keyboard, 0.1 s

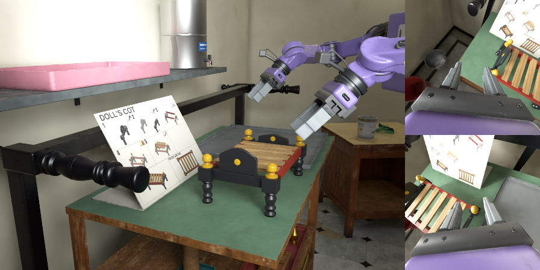R 187 178 1263, -69 71 -13, -19 0 98, 50. L 213 177 746, -70 71 6, 9 0 100, 50. Base. Camera 1204, 0 25 97, 100 1 0

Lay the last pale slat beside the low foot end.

esc
